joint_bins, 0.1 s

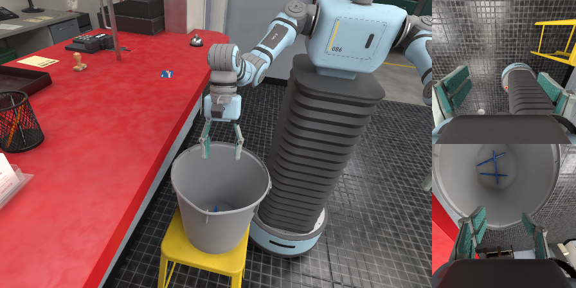R joints 59 22 60 -157 106 -8, 566 -346 993, 28 11 -95, -2 99 11, 70. L joints 68 0 46 0 -114 0, 552 212 993, 0 0 -100, 0 -100 0, 120. Torso joints 365. Camera 1061 -282 1403, -78 -13 -61, -22 97 7

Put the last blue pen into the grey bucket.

130 128 128 128 130 128 149 128 128 128 128 128 128 255 128
